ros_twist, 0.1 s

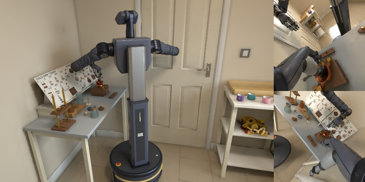R 360 -111 1048, 0 0 -100, 18 98 0, 96, tips 15 -12 123, 21 106 124, 4 106 125, -13 107 122, -28 104 102. L 477 259 972, -1 0 -100, 47 88 -1, 9, tips 15 -34 124, 24 -59 125, 6 -57 125, -10 -43 56, -22 -41 51. Base. Camera -1475 399 1541, 90 -26 -36, -29 -96 -3

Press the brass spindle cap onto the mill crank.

right_twist: {linear: {x: 0.000, y: 0.000, z: 0.000}, angular: {x: 0.00, y: 0.00, z: 0.00}}
right_gripper: {position: 0.096}
right_thumb: {thumb_x: 0.000, thumb_y: 0.000, thumb_z: 0.000}
right_index: {index_x: 0.000, index_y: 0.000, index_z: 0.000}
right_middle: {middle_x: 0.000, middle_y: 0.000, middle_z: 0.000}
right_ring: {ring_x: 0.000, ring_y: 0.000, ring_z: 0.000}
right_little: {little_x: 0.000, little_y: 0.000, little_z: 0.000}
left_twist: {linear: {x: 0.115, y: -0.043, z: 0.025}, angular: {x: -0.02, y: 0.02, z: -0.04}}
left_gripper: {position: 0.000}
left_thumb: {thumb_x: 0.000, thumb_y: 0.000, thumb_z: 0.000}
left_index: {index_x: 0.000, index_y: 0.000, index_z: 0.000}
left_middle: {middle_x: 0.000, middle_y: 0.000, middle_z: 0.000}
left_ring: {ring_x: 0.000, ring_y: 0.000, ring_z: 0.000}
left_little: {little_x: 0.000, little_y: 0.000, little_z: 0.000}
cmd_vel: {linear: {x: 0.000, y: 0.000}, angular: {z: 0.00}}
